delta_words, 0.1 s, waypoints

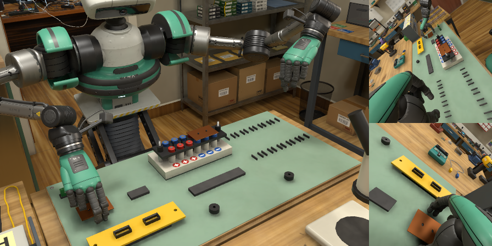R -222 569 636, 0 100 1, 52 0 -85, 66, tips 15 6 125, 24 87 126, 7 87 125, -10 40 66, -21 39 59. L 290 412 950, 1 100 0, 75 -1 66, 11, tips 15 -29 124, 16 -65 126, 6 -43 74, -10 -40 66, -22 -39 60. Base. Camera 1475, -1 49 87, 100 3 0

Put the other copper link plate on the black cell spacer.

R down 1 close 9t500504500i499496500m500495500r500500500l500500500 L left 1 up 1 open 1t500500500i500502500m500500500r500500500l500499499 B500500500
